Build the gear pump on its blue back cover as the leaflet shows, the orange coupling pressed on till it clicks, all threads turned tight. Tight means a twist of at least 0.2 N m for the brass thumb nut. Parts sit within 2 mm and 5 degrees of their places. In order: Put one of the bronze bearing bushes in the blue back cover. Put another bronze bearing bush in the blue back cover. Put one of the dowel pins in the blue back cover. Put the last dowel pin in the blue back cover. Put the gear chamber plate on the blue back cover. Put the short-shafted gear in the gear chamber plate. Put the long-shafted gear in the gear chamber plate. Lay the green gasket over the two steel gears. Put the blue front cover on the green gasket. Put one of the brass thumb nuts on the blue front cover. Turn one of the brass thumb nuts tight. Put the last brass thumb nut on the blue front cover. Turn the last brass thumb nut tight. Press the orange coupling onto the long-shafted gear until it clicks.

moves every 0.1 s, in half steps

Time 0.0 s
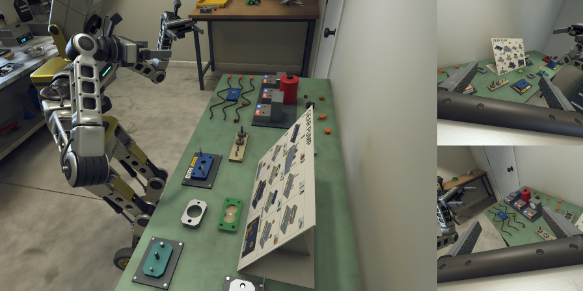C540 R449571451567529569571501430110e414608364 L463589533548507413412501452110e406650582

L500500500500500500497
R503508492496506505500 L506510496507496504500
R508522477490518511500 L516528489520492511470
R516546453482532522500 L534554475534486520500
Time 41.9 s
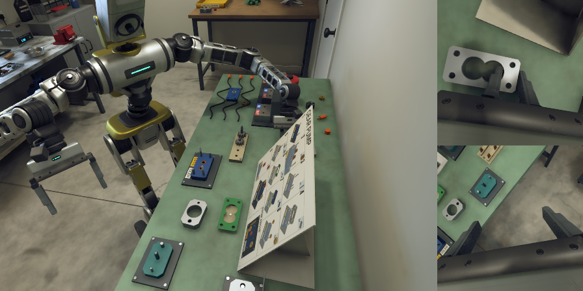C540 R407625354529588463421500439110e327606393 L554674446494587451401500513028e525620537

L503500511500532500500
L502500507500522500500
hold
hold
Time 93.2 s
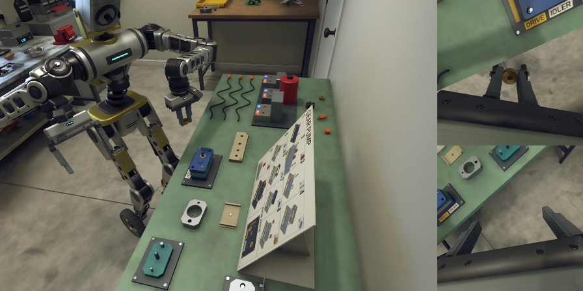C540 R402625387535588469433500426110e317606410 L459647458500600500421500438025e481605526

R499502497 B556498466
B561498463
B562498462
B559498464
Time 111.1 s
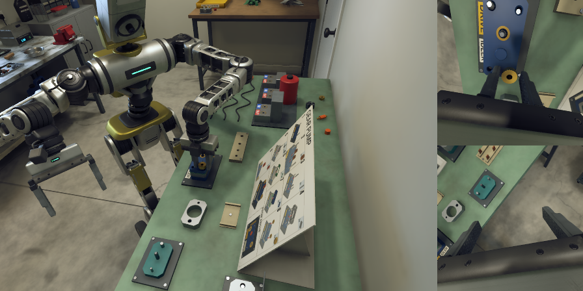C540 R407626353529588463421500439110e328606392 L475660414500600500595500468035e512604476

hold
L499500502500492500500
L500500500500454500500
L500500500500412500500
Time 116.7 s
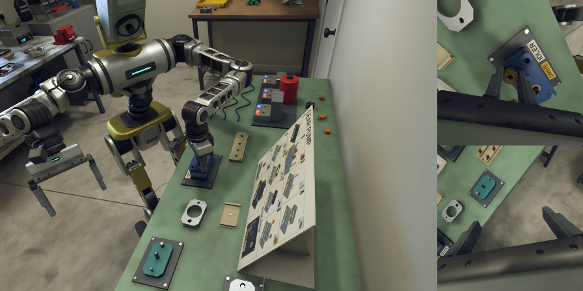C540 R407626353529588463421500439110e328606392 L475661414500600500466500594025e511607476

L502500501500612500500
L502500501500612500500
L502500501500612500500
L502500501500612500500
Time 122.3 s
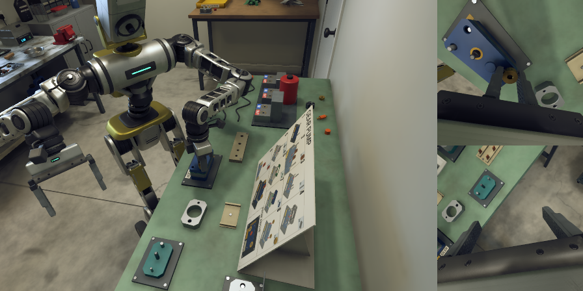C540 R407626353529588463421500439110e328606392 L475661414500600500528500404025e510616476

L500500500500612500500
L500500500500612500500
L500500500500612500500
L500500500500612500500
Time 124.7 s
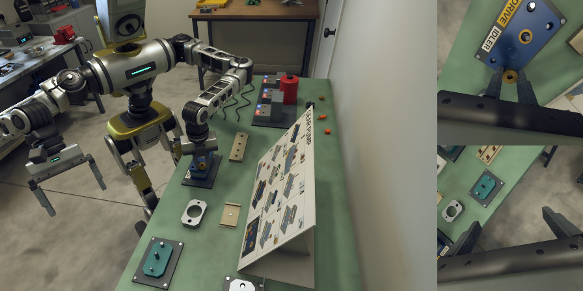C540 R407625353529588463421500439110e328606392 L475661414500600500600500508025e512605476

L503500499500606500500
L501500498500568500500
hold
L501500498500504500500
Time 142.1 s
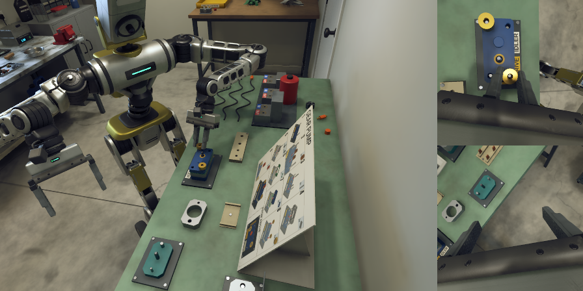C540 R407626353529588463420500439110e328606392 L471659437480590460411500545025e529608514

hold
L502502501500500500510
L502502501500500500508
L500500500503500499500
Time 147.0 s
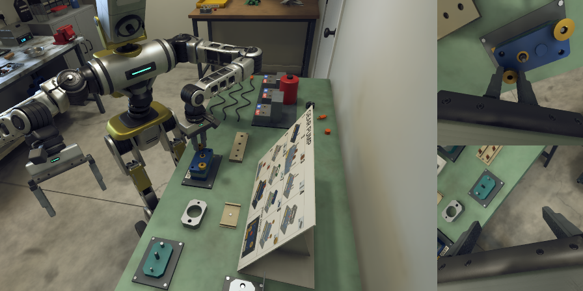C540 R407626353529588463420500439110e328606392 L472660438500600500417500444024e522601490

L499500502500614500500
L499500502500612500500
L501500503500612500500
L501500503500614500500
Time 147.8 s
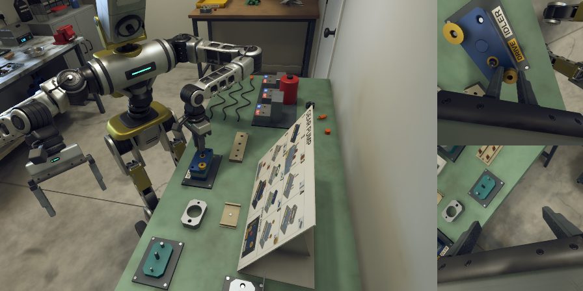C540 R407626353529588463421500439110e328606392 L472660438500600500450500587024e522600490

L501500503500612500500
L503500503500612500500
L503500503500612500500e501492503
L502500501500612500500
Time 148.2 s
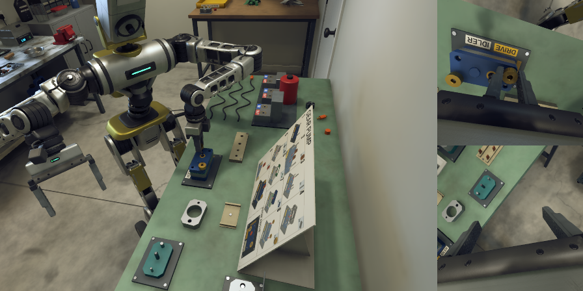C540 R407625353529588463421500439110e328606392 L472660438500600500519500598025e522600490

L502500501500614500500
L502500501500614500500
L502500501500612500500
L502500501500612500500
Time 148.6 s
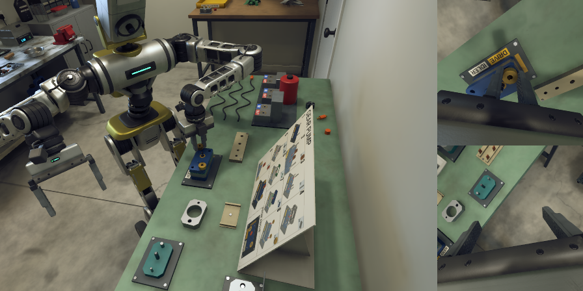C540 R407626353529588463421500439110e328606392 L472660439500600500590500544024e522599490

L502500501500612500500
L502500501500612500500
L500500500500612500500e498490499
L500500500500606500500
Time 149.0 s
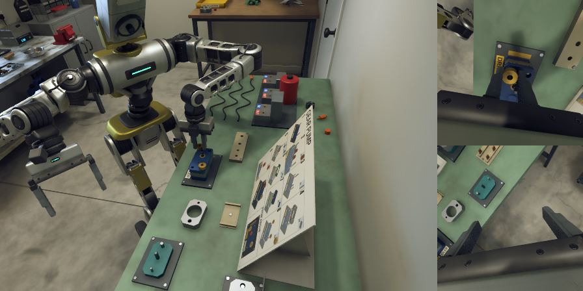C540 R407626353529588463420500439110e328606392 L472660439500600500594500465024e522599490

L500500500500568500500
L500500500500526500500
hold
hold
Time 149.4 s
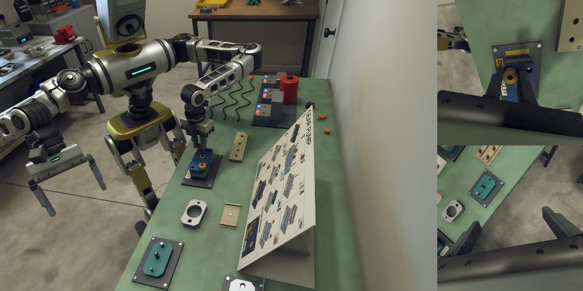C540 R407625353529588463420500439110e328606392 L472660439500600500585500447024e522598490

L500500500500500500510
L500500500500500500508
hold
hold
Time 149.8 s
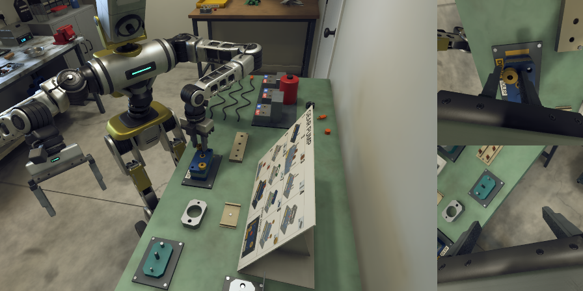C540 R407625353529588463421500439110e328606392 L472660439500600500585500447032e522598490

L500500500500492500500
L500500500500454500500
L500500500500414500500
L500500500500392500500
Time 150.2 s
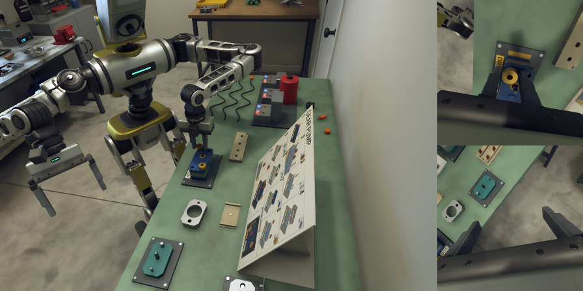C540 R407626353529588463421500439110e328606392 L472660438500600500599500485032e522598490

L500500500500388500500
L500500500500388500500
L500500500500388500500
L500500500500388500500e503498503
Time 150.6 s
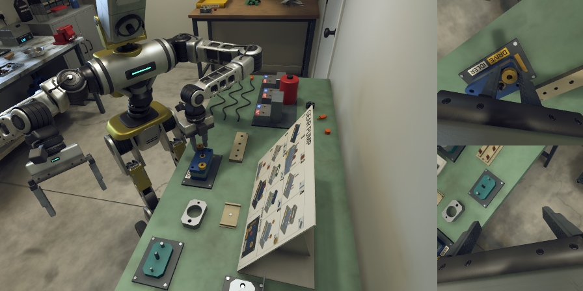C540 R407626353529588463421500439110e328606392 L472660439500600500578500562032e522600490

L500500500500388500500
L500500500500388500500
L500500500500386500500
L500500500500386500500
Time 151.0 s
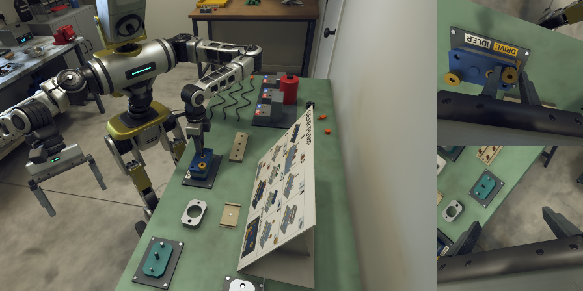C540 R407626353529588463421500439110e328606392 L472660439500600500507500600032e522600490

L500500500500388500500
L500500500500388500500
L500500500500388500500e500498500
L500500500500388500500
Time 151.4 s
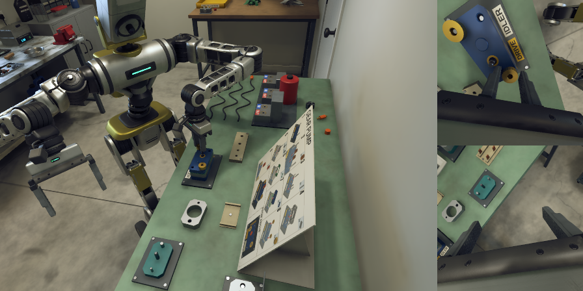C540 R407626353529588463421500439110e328606392 L472660439500600500440500580032e522600490

L500500500500388500500
L500500500500388500500
L500502500501388498500
L500500500501388498500
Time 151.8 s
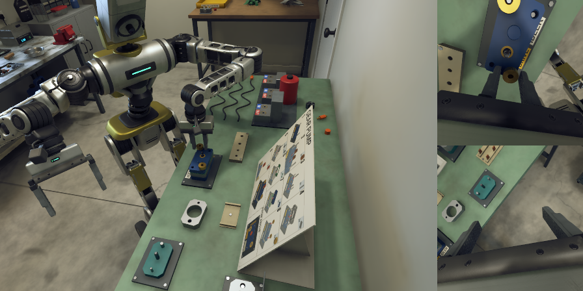C540 R407625353529588463420500439110e328606392 L472660439500600500400500501032e522601490

L500500500500388500500
L500500500500386500500e500498500
L500500500500386500500
L500500500500388500500
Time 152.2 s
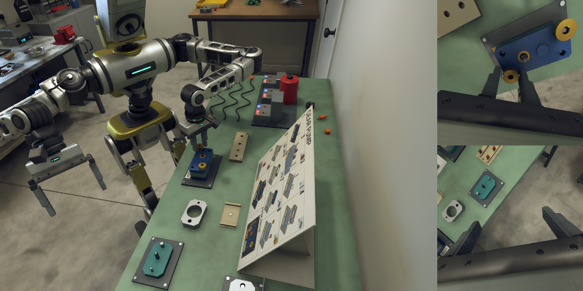C540 R407625353529588463421500439110e328606392 L472660439500600500431500427032e522601490

L500500500500388500500
L500500500500388500500
L500500500500388500500
L500500500500388500500
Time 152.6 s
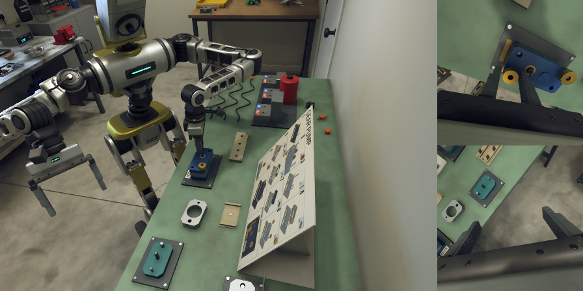C540 R407626353529588463421500439110e328606392 L472660439500600500506500400032e522603491

L500500500500394500500e500500500
L500500500500432500500
hold
hold
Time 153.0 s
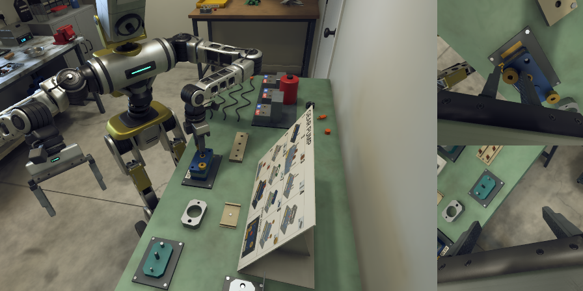C540 R407626353529588463421500439110e328605392 L472660439500600500545500411032e522603491

L500500500500500500487
hold
hold
hold
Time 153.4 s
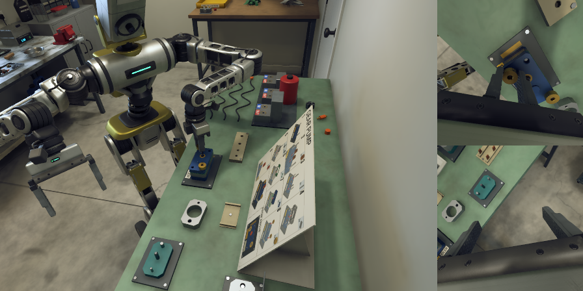C540 R407626353529588463421500439110e328605392 L472660438500600500545500411025e522603491

L500500500500508500500
L500500500500546500492
L499500502500588500500
L499500502500608500500
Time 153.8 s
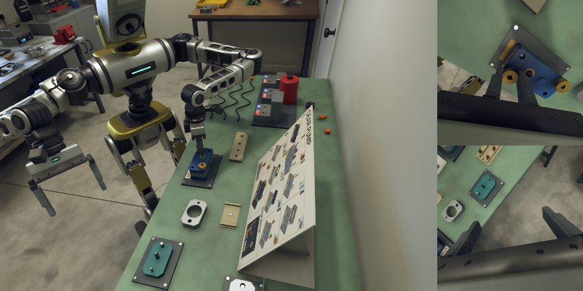C540 R407626353529588463421500439110e328605392 L472660438500600500514500401025e522603491

L499500502500612500500
L499500502500612500500
L499500502500612500500
L499500502500612500500
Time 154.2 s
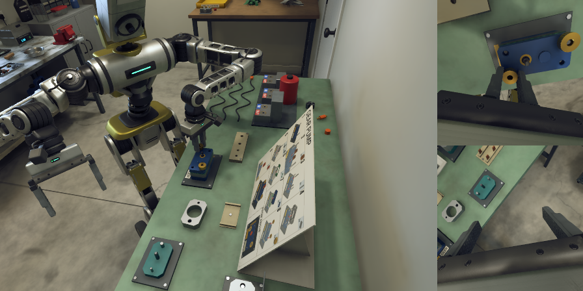C540 R407626353529588463420500439110e328605392 L472660438500600500438500422025e522602491

L499500502500614500500e502488501
L499500502500614500500
L499500502500612500500
L501500503500612500500
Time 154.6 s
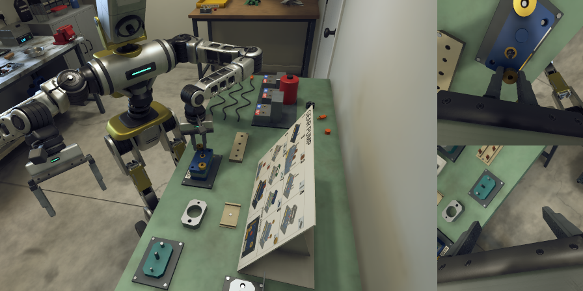C540 R407626353529588463420500439110e328606392 L472660438500600500400500492025e522601490

L501500503500612500500
L501500503500612500500
L501500503500614500500
L501500503500614500500
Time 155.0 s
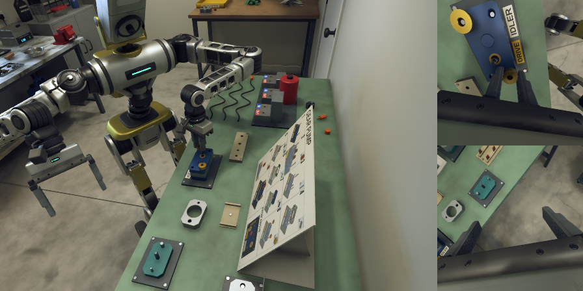C540 R407626353529588463421500439110e328606392 L472660438500600500434500575025e522601490

L501500503500612500500e500490500
L501500503500612500500
L503500503500612500500
L504500501500612500500
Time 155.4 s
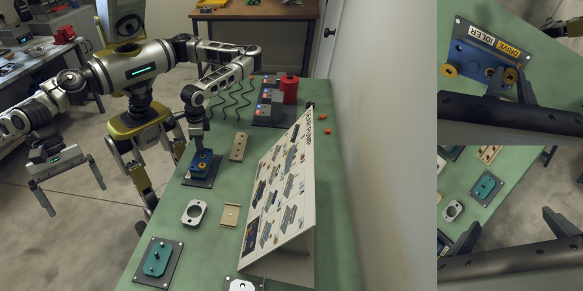C540 R407626353529588463421500439110e328606392 L472660438500600500509500600025e522600490

L502500501500612500500
L502500501498612499500
L502500501498614499500
L502500501500614500500
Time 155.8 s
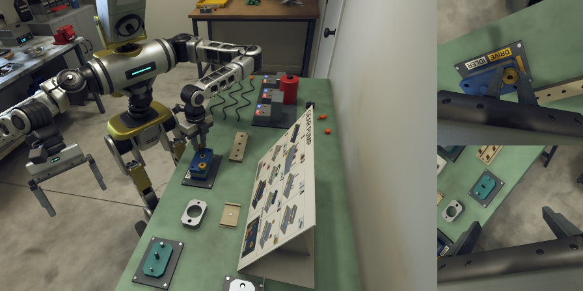C540 R407626353529588463421500439110e328606392 L472660438500600500573500569025e522600490

L502500501500612500500e502492501
L502500501500612500500
L502500501500612500500
L502500501500612500500
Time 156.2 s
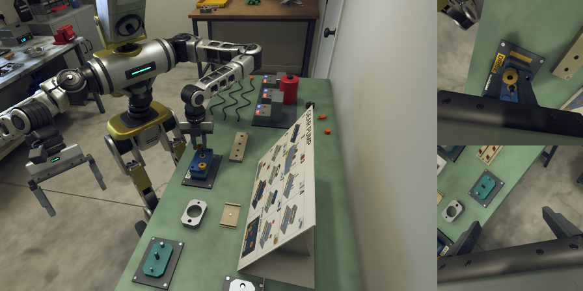C540 R407626353529588463421500439110e328606392 L472661439500600500599500484025e522599490

L500500500500606500500
L500500500500568500500
hold
L500500500500504500500
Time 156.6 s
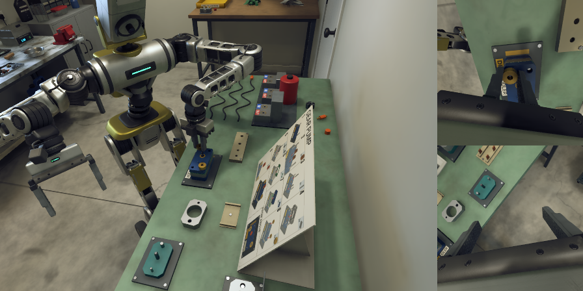C540 R407626353529588463421500439110e328606392 L472661439500600500585500447025e522599490

hold
L500500500500500500510
L500500500500500500507
L500500500500492500500
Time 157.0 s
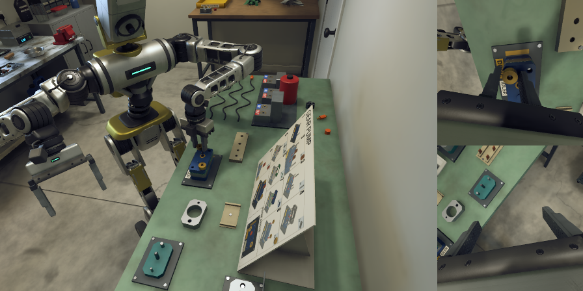C540 R407626353529588463421500439110e328606392 L472661439500600500585500447032e522599490

L500500500500454500500
L500500500500414500500
L500500500500392500500e502498501
L500500500500388500500
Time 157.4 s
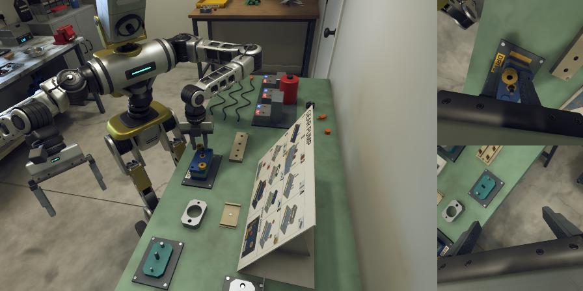C540 R407626353529588463421500439110e328606392 L472661438500600500600500506032e522599490

L500500500500388500500
L500500500500388500500
L500500500500388500500
L500500500500388500500
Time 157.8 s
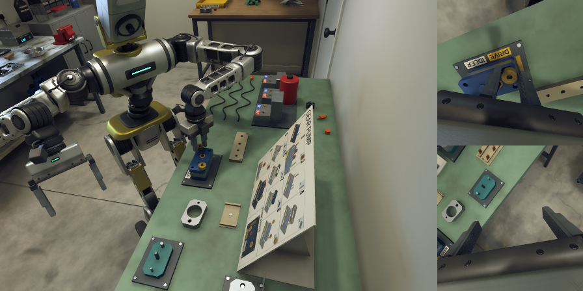C540 R407626353529588463421500439110e328606392 L472661439500600500564500577032e522600490

L500500500500386500500e502494501
L500500500500386500500
L500498500500388500500
L500500500500388500500
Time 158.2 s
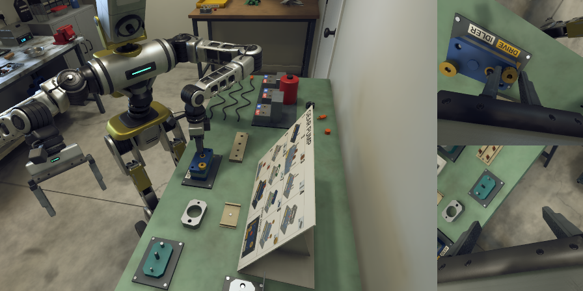C540 R407626353529588463421500439110e328606392 L472660439500600500497500600032e522599490

L500500500500388500500
L500500500500388500500
L500500500500388500500
L500500500500388500500
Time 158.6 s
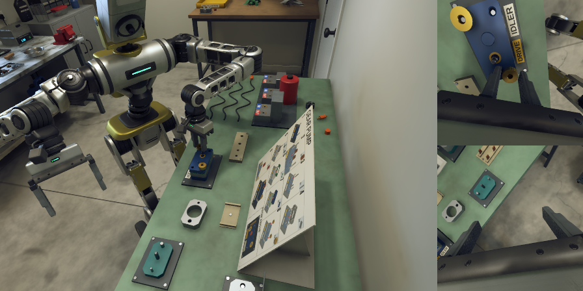C540 R407625353529588463421500439110e328606392 L472660439500600500419500559032e522601490

L500500500500388500500
L500500500500388500500
L500500500500386500500
L500500500500386500500e500498500
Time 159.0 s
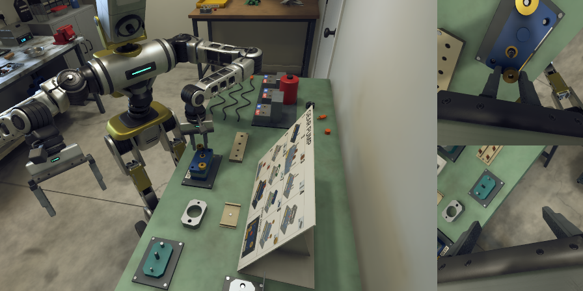C540 R407625353529588463421500439110e328606392 L472660439500600500402500480032e522602491

L500500500500388500500
L500500500500388500500
L500500500500388500500
L500500500500388500500
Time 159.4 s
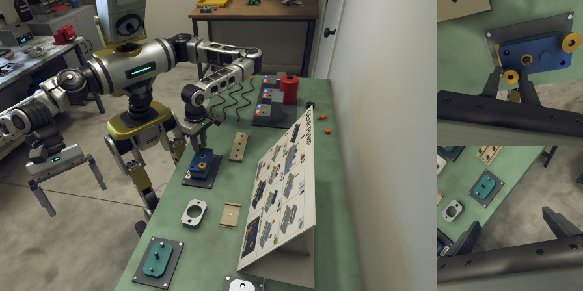C540 R407626353529588463421500439110e328606392 L472660438500600500447500415032e522602491

L500500500502388501500
L500500500502388501500e499498497
L500500500500388500500
L500500500500394500500
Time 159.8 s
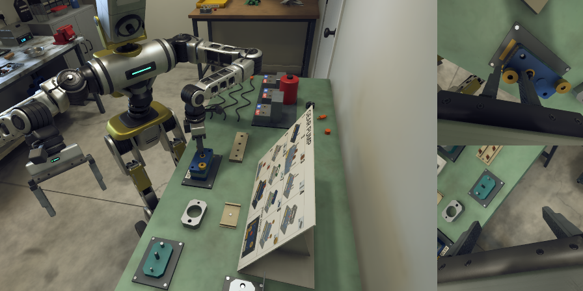C540 R407626353529588463420500439110e328606392 L472660439500600500525500403032e522603491

L500500500500432500500
hold
L500500500500496500500
L500500500500500500488
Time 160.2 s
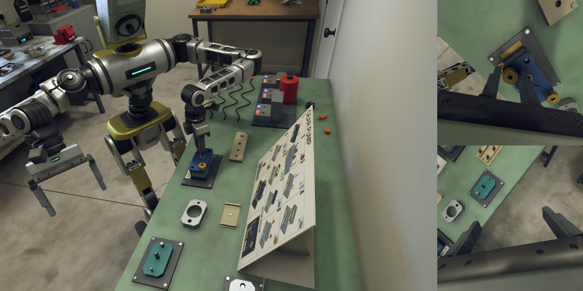C540 R407625353529588463420500439110e328606392 L472660438500600500545500411029e522603491

hold
hold
hold
L499500502500508500492
L499500502500546500500
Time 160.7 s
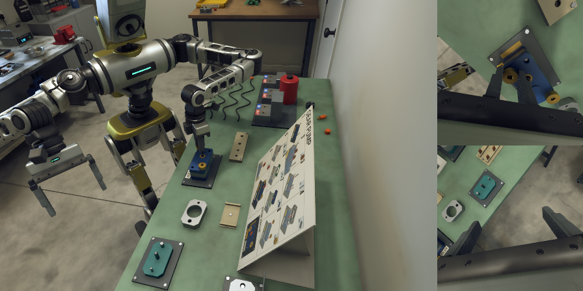C540 R407626353529588463421500439110e328606392 L472660438500600500543500410025e522603491

L499500502500588500500
L499500502500608500500
L499500502500612500500
L499500502500614500500
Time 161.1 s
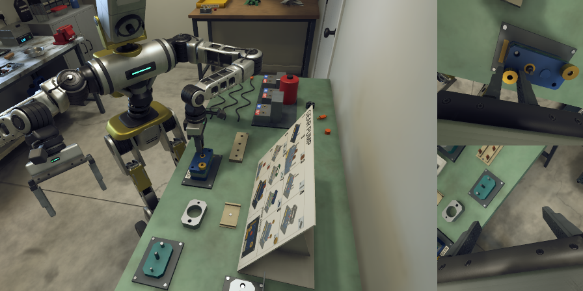C540 R407626353529588463421500439110e328606392 L472660438500600500485500401025e522603491

L499500502500614500500
L499500502500614500500e499490497
L499500502500614500500
L499500502500614500500
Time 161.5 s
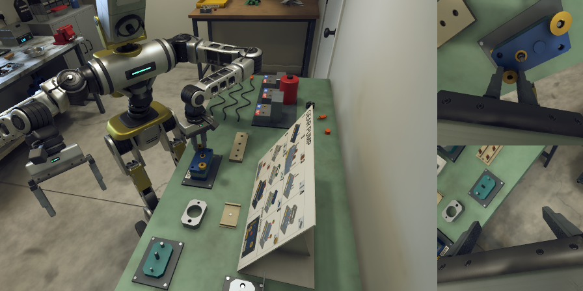C540 R407626353529588463420500439110e328606392 L472661438500600500412500453025e522602490

L499500502500614500500
L501500503500614500500
L501500503500614500500
L501500503500614500500
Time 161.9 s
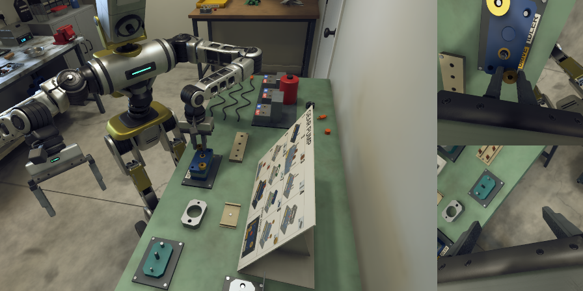C540 R407626353529588463420500439110e328606392 L472661438500600500405500532025e522601490

L501500503500614500500e500490500
L501500503500614500500
L501500503500614500500
L501500503500614500500
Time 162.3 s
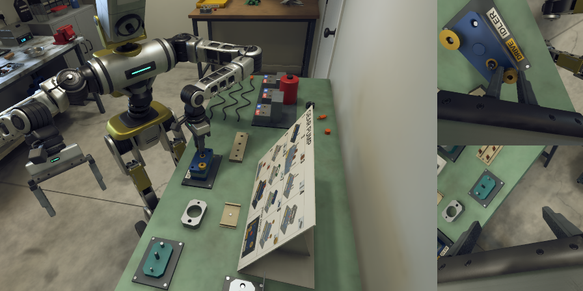C540 R407626353529588463421500439110e328606392 L472661438500600500459500591025e522600490

L501500503500614500500
L502500501500614500500
L502500501500614500500
L502500501500614500500
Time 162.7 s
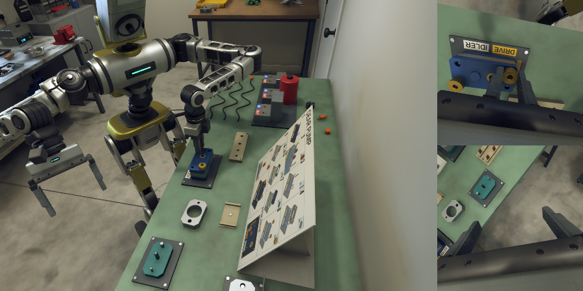C540 R407626353529588463421500439110e328606392 L472661438500600500539500592025e522600490

L502500501500612500500e503494503
L502500501500612500500
L502500501500612500500
L502500501500612500500
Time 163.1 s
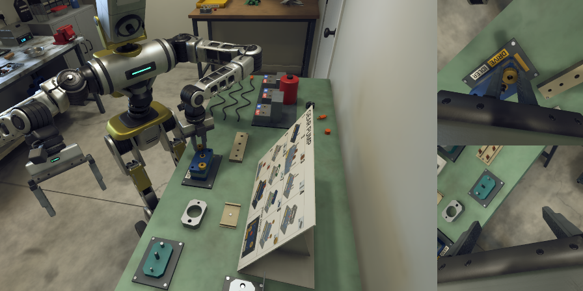C540 R407626353529588463420500439110e328606392 L472661439500600500590500544025e522599490

L502500501500614500500
L500500500499614502500e502494501
L500500500499606502500
L500500500500566500500
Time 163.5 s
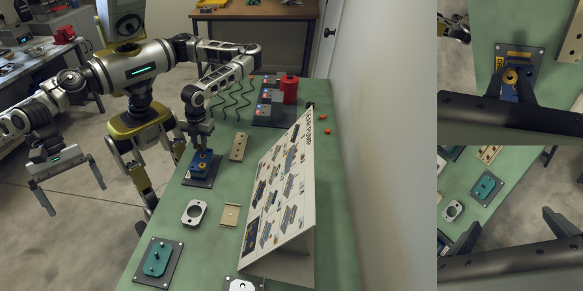C540 R407625353529588463421500439110e328606392 L472661439500600500590500456025e522598490

L500500500500526500500
hold
hold
L500500500500498500510
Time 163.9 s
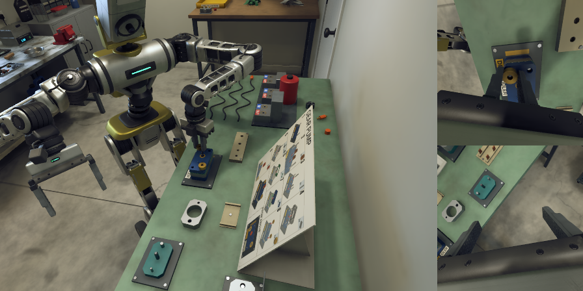C540 R407626353529588463421500439110e328606392 L472661438500600500584500446025e522598490

L500500500500498500507
L500500500500500500500
hold
L500500500500492500500
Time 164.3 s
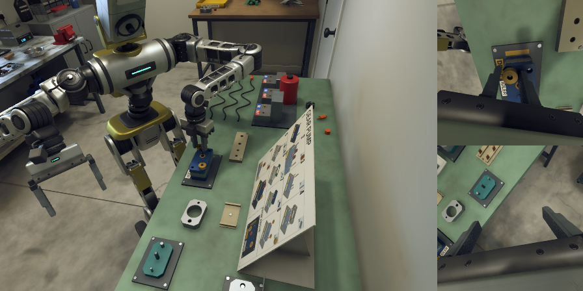C540 R407626353529588463421500439110e328606392 L472661438500600500584500446032e522599490

L500500500500454500500
L500500500500414500500
L500500500500392500500
L500500500500388500500e501498498
